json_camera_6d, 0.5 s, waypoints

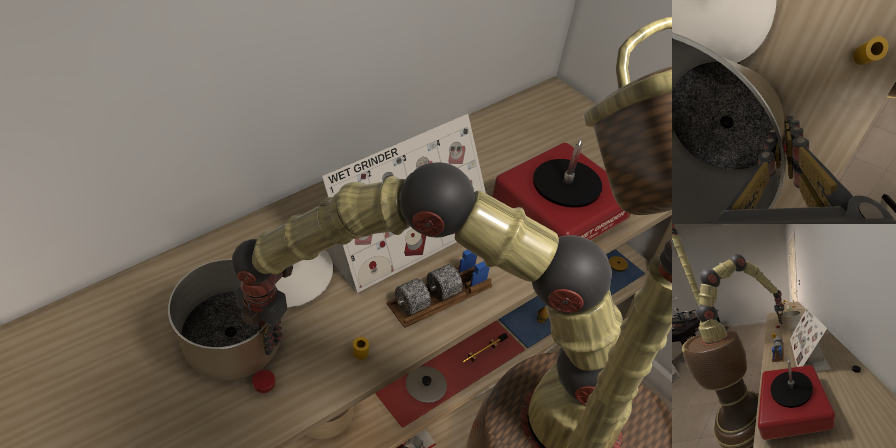R -143 250 1532, 3 65 76, 85 38 -36, 3. Base. Camera 1360, -1 -69 -73
{"arm": {"position": [-0.143, 0.250, 1.532], "rotation": [0.525, -0.654, 0.544, 0.850, 0.382, -0.361], "gripper": 0.003}, "base": [0.000, 0.000, 0.000]}

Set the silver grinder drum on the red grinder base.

{"arm": {"position": [-0.143, 0.206, 1.485], "rotation": [0.532, -0.620, 0.577, 0.847, 0.382, -0.370], "gripper": 0.000}, "base": [0.000, 0.000, 0.000]}
